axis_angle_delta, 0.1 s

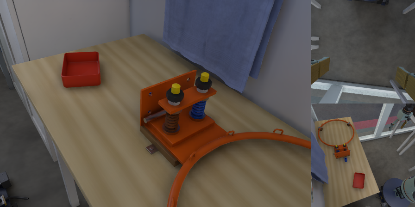R 715 16 215, 0 0 -100, 2 100 0, 159. Camera 1007 358 465, -61 50 -62, 60 80 5

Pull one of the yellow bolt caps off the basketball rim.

position: -0.1 4.6 0.9; rotation: 0.00 0.00 -1.00 2.0; gripper: 11.9
